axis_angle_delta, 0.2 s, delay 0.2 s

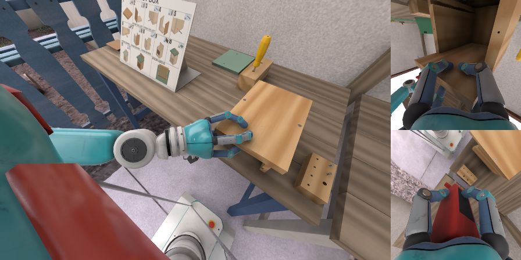R 329 -187 1171, -1 2 -100, 99 -17 -1, 34, tips 0 -25 122, 22 0 122, 0 23 122, -26 0 122. L 322 48 991, 71 -70 -6, 44 52 -73, 17, tips 0 15 122, 15 0 123, 0 -16 122, -16 0 122. Base. Head 35 55. Camera 135 42 1226, 47 33 -82, 57 -82 0

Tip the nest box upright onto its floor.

right position: -0.1 0.0 0.1; gripper: 1.9; thumb: 0.0 3.9 -3.1; index: -4.7 0.0 -4.9; middle: 0.0 -4.8 -4.9; ring: 5.0 0.0 -5.0
left position: 1.4 0.1 4.0; rotation: 0.06 1.00 -0.01 11.5; gripper: 0.2; thumb: 0.0 -3.5 -3.3; index: -4.6 0.0 -5.7; middle: 0.0 4.5 -5.5; ring: 4.5 0.0 -5.4
base: 0.0 0.0 0.0
